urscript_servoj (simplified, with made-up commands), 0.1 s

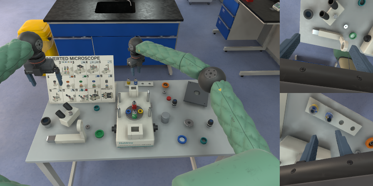R joints 103 -5 -113 43 -63 83 6, 989 162 131, -1 0 -100, 61 -79 -1, 39. L joints -15 118 23 100 117 -90 19, 670 586 338, 0 0 -100, 0 -100 0, 110. Torso joints 577. Camera -24 206 950, 71 -5 -71, -6 -100 2
right: servoj([1.7942, -0.0831, -1.9797, 0.7538, -1.1015, 1.4522, 0.1014])
right: rq_move(165)
left: servoj([-0.2687, 2.0628, 0.3975, 1.7422, 2.0451, -1.5693, 0.3369])
left: rq_move(0)
set_torso([0.577])

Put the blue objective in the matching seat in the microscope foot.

right: servoj([1.7465, -0.1178, -1.9807, 0.6596, -1.1251, 1.4460, -0.0488])
left: servoj([-0.2670, 2.0627, 0.3977, 1.7442, 2.0455, -1.5697, 0.3386])
